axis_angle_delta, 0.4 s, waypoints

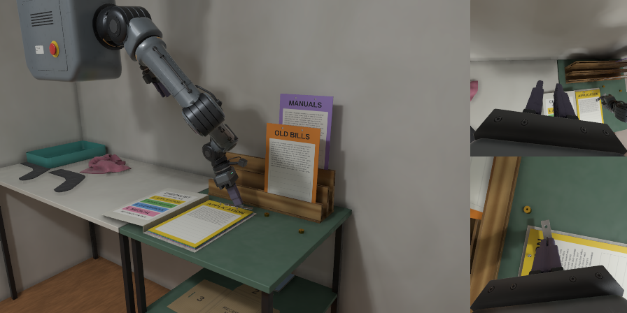R 351 -385 67, 16 -38 -91, -92 -40 0, 3. L 451 87 426, 46 -18 -87, -20 -98 10, 24. Base. Camera -675 -1194 595, 75 60 -26, 62 -78 -1

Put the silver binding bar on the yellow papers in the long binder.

right position: 3.9 6.8 -0.4; rotation: -0.16 -0.04 -0.99 18.8; gripper: 0.0
left position: 0.0 0.0 0.0; rotation: -0.79 0.14 -0.59 0.1
base: 0.0 0.0 0.0
